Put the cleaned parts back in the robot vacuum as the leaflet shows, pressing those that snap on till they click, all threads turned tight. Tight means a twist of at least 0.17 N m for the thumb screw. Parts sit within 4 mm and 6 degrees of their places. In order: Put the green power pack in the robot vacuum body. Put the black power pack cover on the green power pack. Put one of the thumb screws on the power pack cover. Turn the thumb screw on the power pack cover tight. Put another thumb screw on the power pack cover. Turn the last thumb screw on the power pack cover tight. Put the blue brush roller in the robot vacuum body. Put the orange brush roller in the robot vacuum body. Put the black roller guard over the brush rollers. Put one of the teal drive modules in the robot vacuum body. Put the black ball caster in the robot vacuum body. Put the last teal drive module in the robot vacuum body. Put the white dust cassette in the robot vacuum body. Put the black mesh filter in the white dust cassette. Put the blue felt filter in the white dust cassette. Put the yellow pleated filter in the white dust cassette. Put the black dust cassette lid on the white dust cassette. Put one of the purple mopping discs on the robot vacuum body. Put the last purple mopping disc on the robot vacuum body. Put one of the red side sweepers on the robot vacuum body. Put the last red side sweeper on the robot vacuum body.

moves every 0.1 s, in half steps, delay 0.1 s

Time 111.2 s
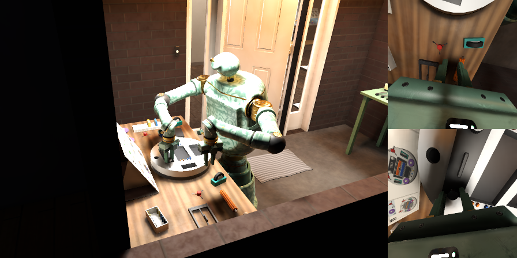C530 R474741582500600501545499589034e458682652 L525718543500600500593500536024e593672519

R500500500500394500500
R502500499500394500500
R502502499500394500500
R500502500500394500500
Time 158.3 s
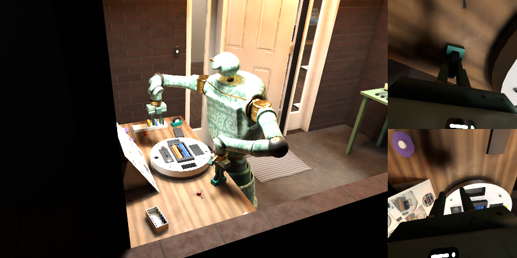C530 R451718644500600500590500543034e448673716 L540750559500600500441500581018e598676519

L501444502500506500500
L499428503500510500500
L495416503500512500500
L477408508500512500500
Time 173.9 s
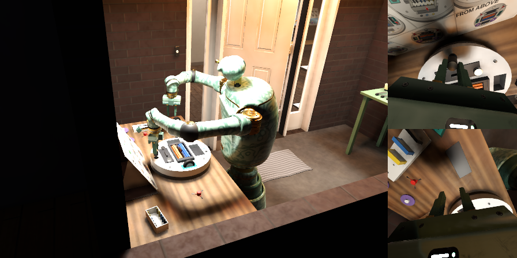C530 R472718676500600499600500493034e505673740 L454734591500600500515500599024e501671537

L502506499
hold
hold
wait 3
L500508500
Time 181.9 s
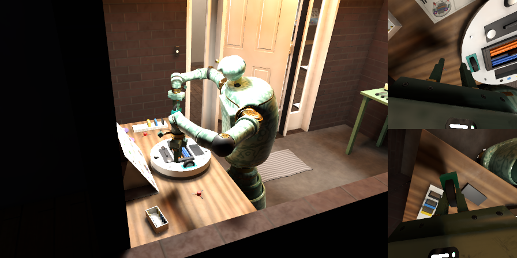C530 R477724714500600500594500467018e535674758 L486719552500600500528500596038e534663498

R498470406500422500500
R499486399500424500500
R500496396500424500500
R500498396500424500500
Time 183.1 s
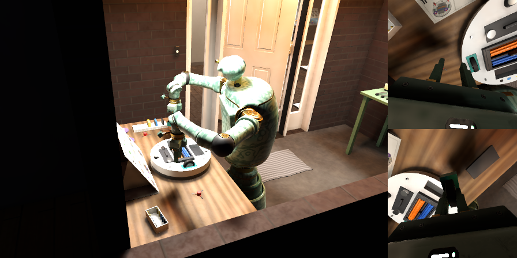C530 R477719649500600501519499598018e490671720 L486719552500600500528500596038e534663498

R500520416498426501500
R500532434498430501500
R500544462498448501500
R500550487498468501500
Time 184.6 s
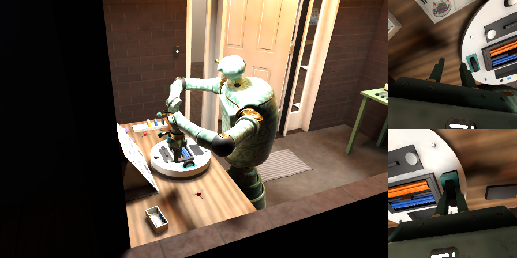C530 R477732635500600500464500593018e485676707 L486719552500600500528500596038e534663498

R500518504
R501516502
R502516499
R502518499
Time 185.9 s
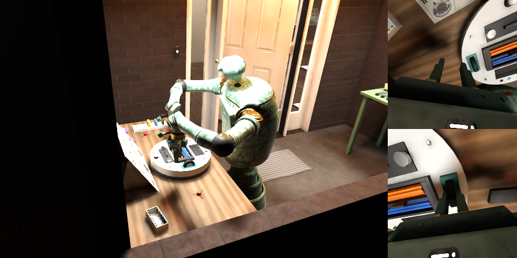C530 R477741635501600500464500593018e486681707 L486719552500600500528500596038e534663498

R501530502
R501522502
hold
hold
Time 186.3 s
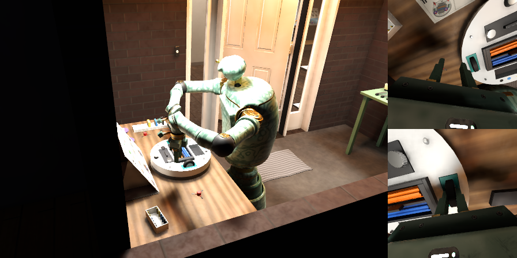C530 R477743635501600500464500593018e486682707 L487719552500600500528500596038e534663498

R501508502
R501498502
R501496502
hold
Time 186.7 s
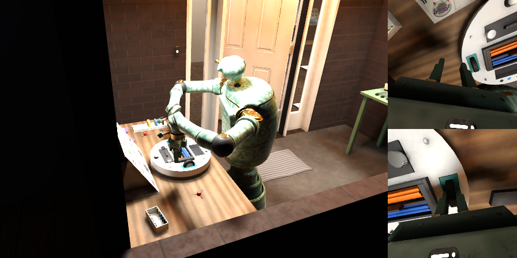C530 R477743635501600500464500593018e486682707 L486719552500600500528500596038e534663498

hold
hold
R503496501502500499518
hold
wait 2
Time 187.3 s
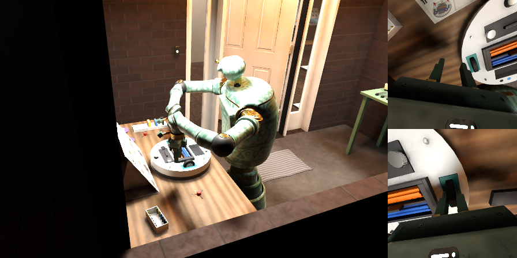C530 R477743635501600501464500593018e486682707 L486719552500600500528500596038e534663498

hold
R501498502
hold
hold
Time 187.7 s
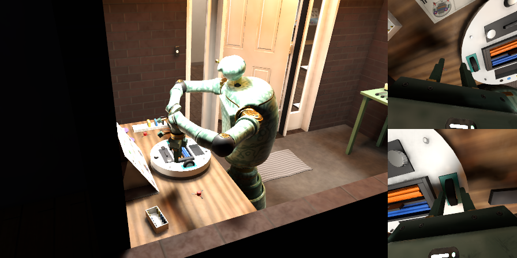C530 R477742636501600501464499593036e486681707 L486719552500600500528500596038e534663498

hold
R502484499 L493504477500506500540
R500466500 L483508450500514500540
R500446500 L474512421500522500524
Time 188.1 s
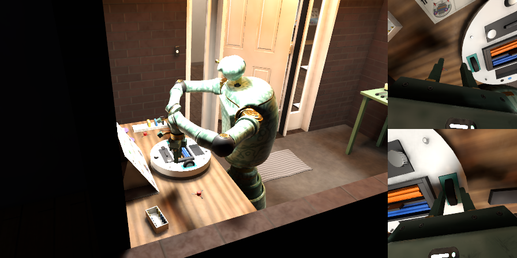C530 R477740636501600501464499593036e485679707 L485719549500600500531500595071e536664496

R501436506500504500500 L467516401500528500500
R498440529500522500500 L464518389500530500500
R493450556500540500500 L463518383499532503500
R492464577500556500500 L460518382499532503500
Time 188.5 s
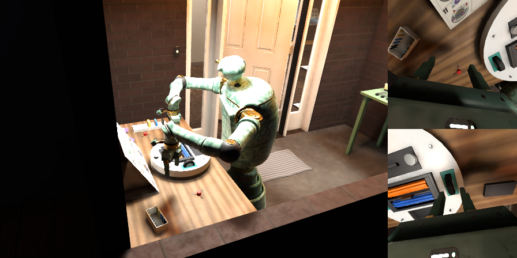C530 R476727640501600501474499597036e487672713 L478722527501600501550499587080e542669493

R491476586500566500500 L461518379498530501500
R490484591500572500500 L459524380498530501500
R490488591500572500500 L462532385498530501500
R489488589500572500500 L468552403498530501500
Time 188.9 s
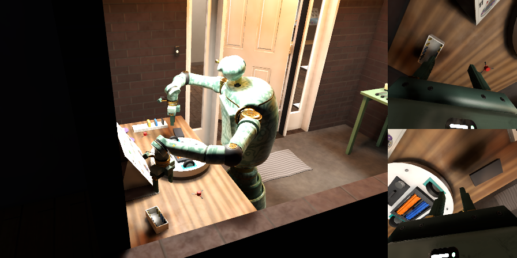C530 R474721658500600500523500597036e496672729 L469726502501600501568499573080e540673494

R491490584500570500500 L475570423497530504500
R494492567502556499500 L485576454497530504500
R496494548502538499500 L493570481498528501500
R497496528 L497558495498518501500
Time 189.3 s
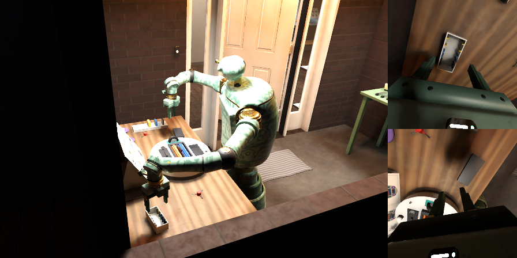C530 R472719674500600500564500577036e504672739 L465740488501600501583499556080e536680496

R501500511500506500500 L497540499499508503500
L500522500
hold
hold
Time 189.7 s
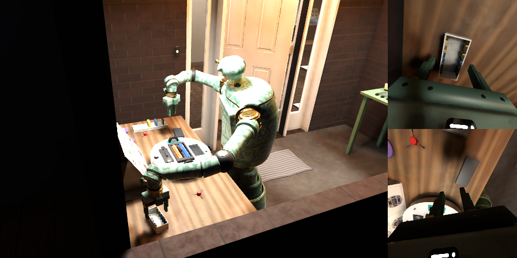C530 R472718676500600499568500573036e505672740 L465747487500600501586500551080e536682497

R500502500
hold
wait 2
L499514503
L498526501
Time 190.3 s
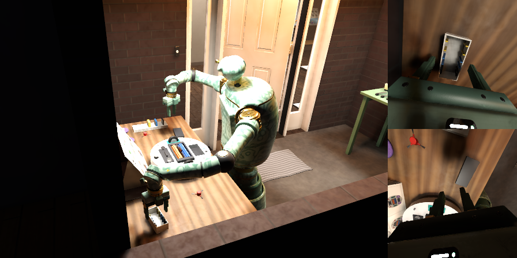C530 R472718676500600500568500574036e505672740 L465748488500600500586500551080e536682497

L498528501
L500524500
L503516501
hold
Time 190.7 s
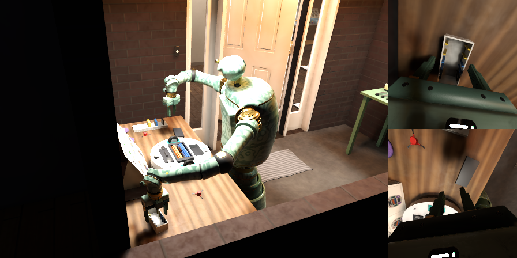C530 R472718676500600500568500574036e505672740 L464753488500600500586500551080e535685498

hold
hold
L500500500498500501460
L500500500498500501460
L500502500500500500460
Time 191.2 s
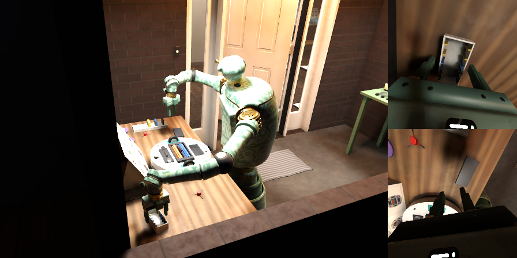C530 R472718676500600500568500574036e505672740 L464753488500600500586501551057e535684498

L500502500500500500490
L501502502500502500490
L502502499500500500490e497492499
L502502499
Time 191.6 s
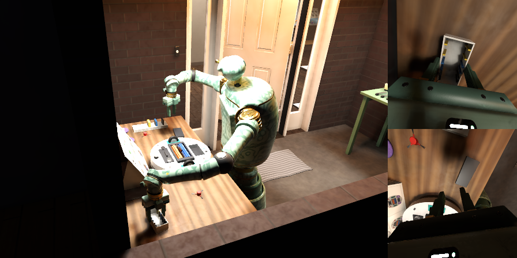C530 R472718676500600500568500574036e505672740 L464753488500600500586500550057e535684498

hold
hold
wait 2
L500488500
L500472500
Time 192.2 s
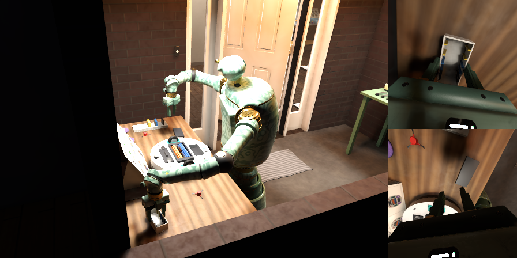C530 R472718676500600500568500574036e505672740 L465753488500600500586500551057e535683498

L501452502500502500500
L501440502
L501426502502504499500
L503416505
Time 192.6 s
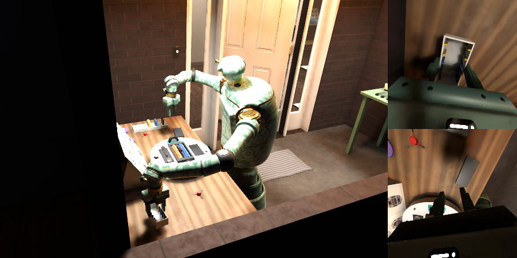C530 R472718676500600500568500574036e505672740 L464742488500600499587500550057e536678496

L509408524500504500500
L518410549
L530436579499504498500
L539466601501504497500
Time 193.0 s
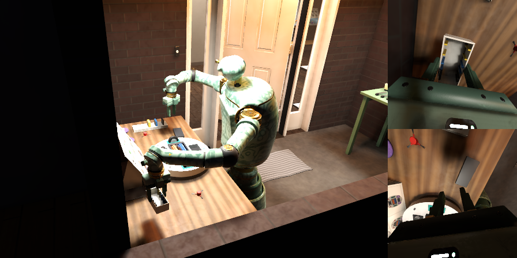C530 R472718676500600500568500574036e505672740 L467723495499600499588501548057e541672494

L544488612
L545496616504502498500e511486495
L544498618502504499500
L544500618502504499500
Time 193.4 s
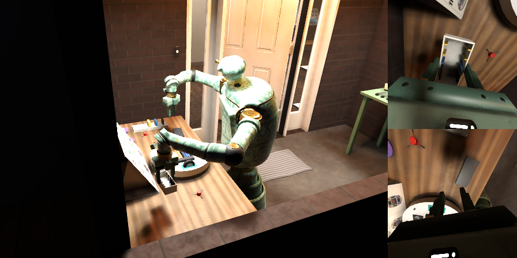C530 R472718676500600500568500574036e505672740 L476720519499600499589501546057e543669492

L543500617502504499500
L546500618502504499500
L546500618502504499500
L544500618
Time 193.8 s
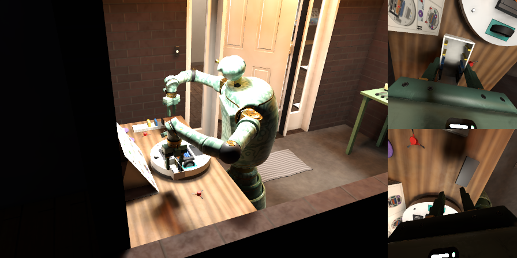C530 R472718676500600500568500574036e505672740 L485719543499600499590501543057e537667495

L544500618503504496500
L546502618
L546502618502504499500
L546500618
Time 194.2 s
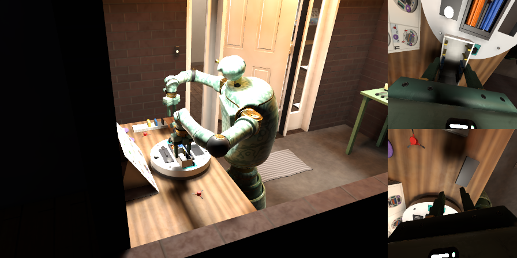C530 R472718676500600500568500574036e505672740 L494719568500600499591500541057e524664505

L546500618502504499500
L546500618502504499500
L546502618502504499500
L545506616502504499500
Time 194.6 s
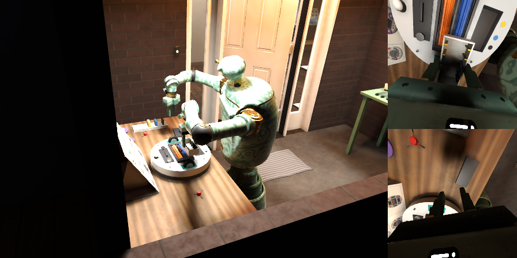C530 R472718676500600500568500574036e505672740 L503719592500600499592501539057e508658524

L539520603502504499500
L533538584
L523552549502502499500
L511558519
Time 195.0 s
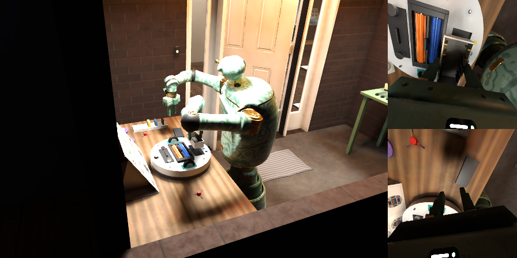C530 R472718676500600500568500574036e505672740 L510724612500600499593501536057e500660542

L504552505
L503536501e497536499
L503518501e498522496
Le500506500
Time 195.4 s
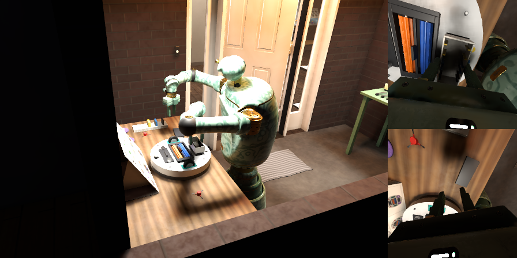C530 R472718676500600500568500574036e505672740 L511733613500600499593500536057e499668543

L500502500
hold
hold
hold
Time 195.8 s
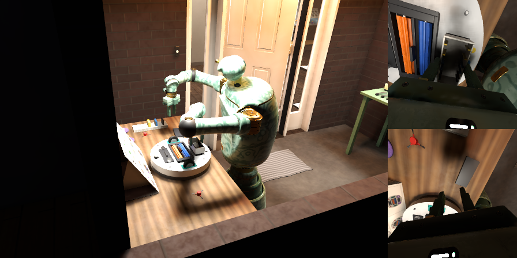C530 R472718676500600500568500574036e505672740 L511733613500600499593500536057e499668543

hold
L503508501
L504516500
L502518499499500498500
L502516499
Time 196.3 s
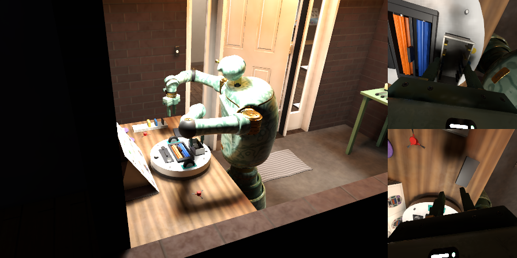C530 R472718676500600500568500574036e505672740 L511736613501600499593500536057e499670543

L502518499
L502520499
L500514500
hold
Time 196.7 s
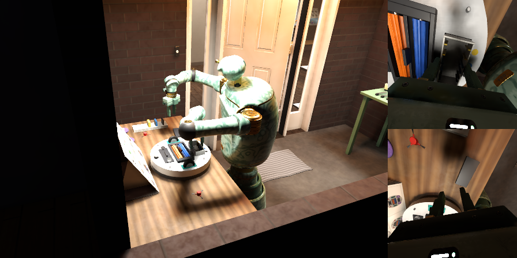C530 R472718676500600500568500574036e505672740 L511739613501600499593499536057e499672543

hold
L503512501
L503520501
L500520500
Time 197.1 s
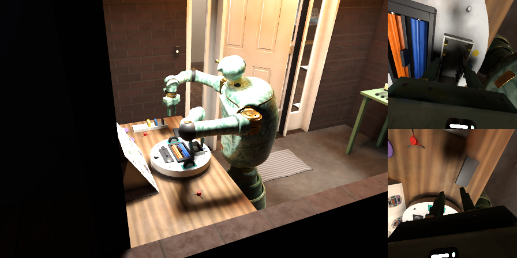C530 R472718676500600500568500574036e505672740 L511741613501600499593499536057e499674544

L500512500
hold
L502504499
hold
hold
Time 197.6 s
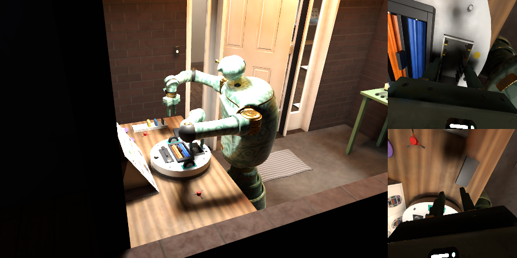C530 R472718676500600500568500574036e505672740 L511742613500600499593500536057e499675543

L502504499500500500511
hold
hold
hold
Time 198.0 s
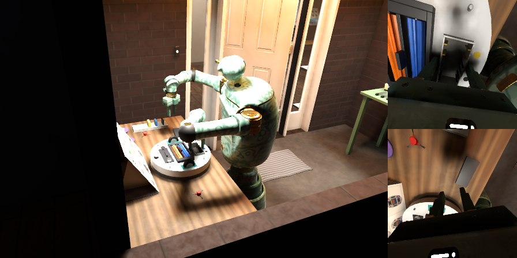C530 R472718676500600500568500574036e505672740 L511743613501600499593500536068e499675543

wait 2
R491510519501506502492 L500480500
R481522544500512500500 L499458498
R470532569500520500500 L495436489
R463540586500526500500 L490428474
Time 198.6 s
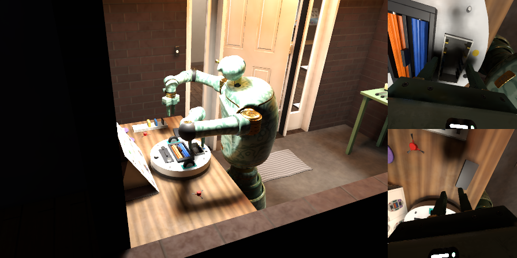C530 R469721682500600499572500570028e509674744 L511736613500600499593500536068e499668542

R456544595501528502500 L475440437e529458429
R454546601503528501500 L461458403e547482397
R455548596502528499500 L452474383e561498385
R459548588500526500500 L450484380e570506390
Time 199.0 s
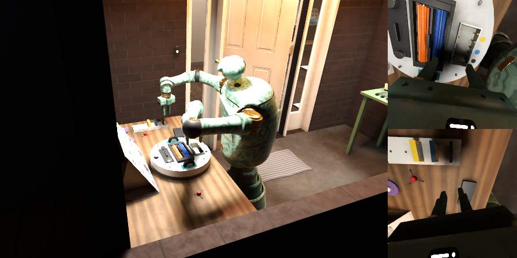C530 R459730703501600500585500553028e515676749 L505724597500600500593500536068e509663522

R470552569501526502500 L452488379
R479552550501524502500 L452488379
R489544527501516502500 L451488377
R495534509501508502500 L454490382
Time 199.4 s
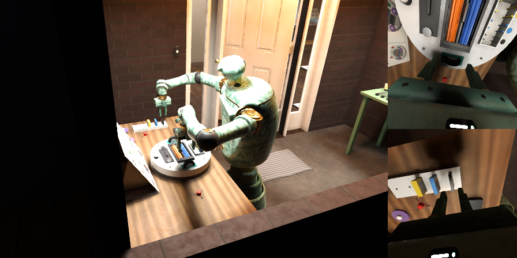C530 R453741716501600499593499537028e517680749 L494721572500600500593499536068e525665504

R500520500 L459492398
L470494421
L483498455
hold
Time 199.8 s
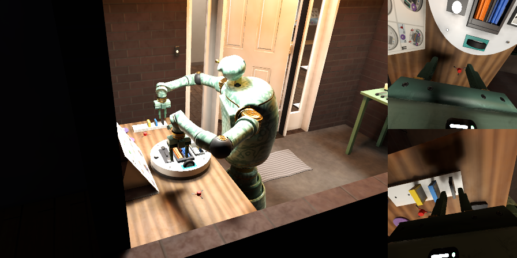C530 R452744716500600500594500535028e517681749 L487719553501600500593499536068e534666498

hold
L500502500501500502500
hold
L502502499500500500500
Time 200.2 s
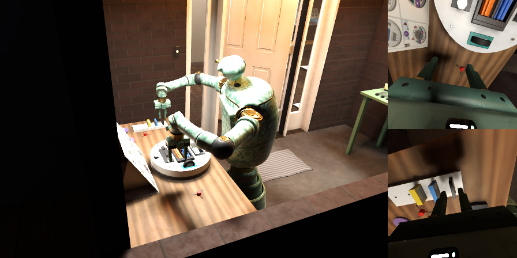C530 R452744716500600500594500535028e517681749 L486719552500600500593500536068e534666497

hold
hold
hold
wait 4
R502516499500502500500
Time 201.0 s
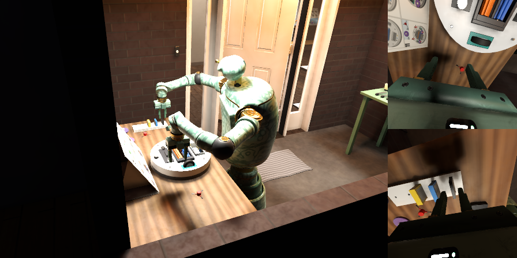C530 R452744716500600500594500535028e517681749 L486719552500600500593500536068e534666497

R502528499
R502530499
R502524499
R502514499
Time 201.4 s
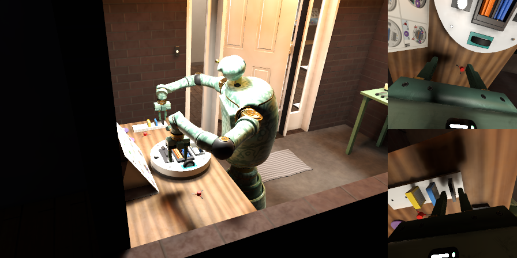C530 R453749716500600500594500534028e516683748 L486719552500600500593500536068e534666497

hold
hold
hold
R500502500500500500472
hold
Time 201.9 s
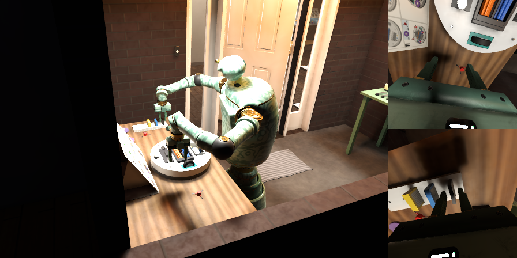C530 R453750716500600500594500534028e516683748 L486719552500600500593500536068e534666497

hold
hold
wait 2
R500486500
R500470500
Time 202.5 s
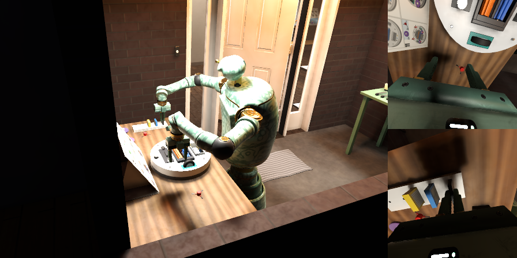C530 R453750716500600500594500534007e516682748 L486719552500600500593500536068e534666497

R503454501
R502440499
R502424499
R504412494500494500500
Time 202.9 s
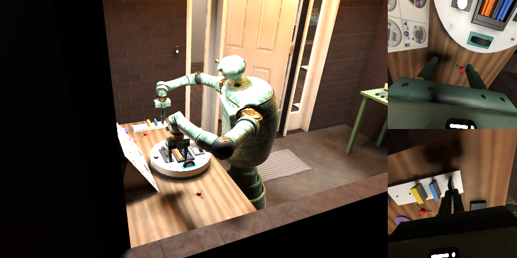C530 R453739716500600500594500534007e517678750 L486719552500600500593500536068e534666497

R514408474500482500500
R529414449502472499500
R542442421502464499500
R553470400499460498500e481484487
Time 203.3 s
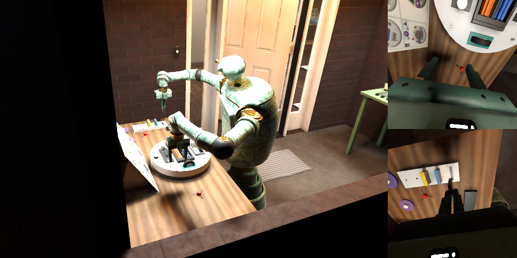C530 R457720709499600501588500548007e516672749 L486719552500600500593500536068e534666497

R559490391499460498500e474490483
R561500390499460498500
R563504389499458498500
R562502387497458499500
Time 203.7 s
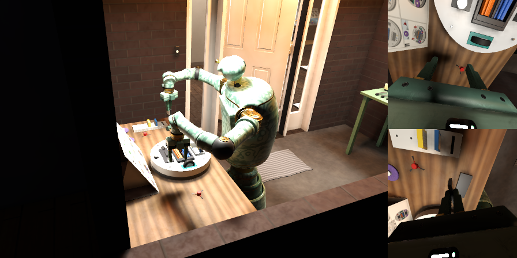C530 R469717686500600501570500572007e509671744 L486719552500600500593500536068e534666497

R562502387497460499500
R562502387499460498500
R560504388499458498500
R561504390497458499500
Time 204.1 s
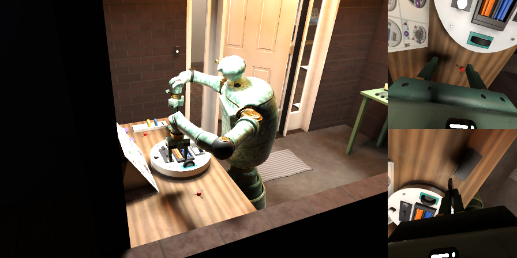C530 R482717663500600501545499589007e496671730 L486719552500600500593500536068e534666497

R563502389497460499500
R563502389499460498500
R564502386499458498500
R564502386497458499500
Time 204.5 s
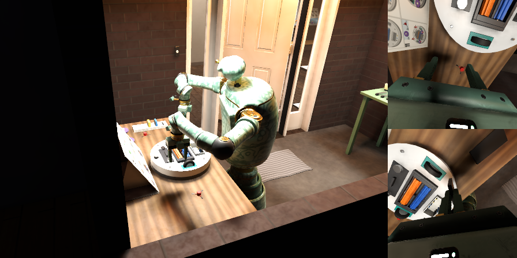C530 R495717640500600501517499599007e485671707 L486719552500600500593500536068e534666497

R562502387497460499500
R561504390497460499500
R558510398497460499500
R552518409497460499500
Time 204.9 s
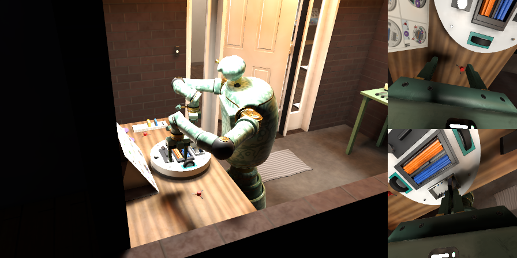C530 R508717617500600501487499599007e482670681 L486719552500600500593500536068e534666497

R538534431497466499500
R526546457498474501500
R513544481498486501500
R506534493
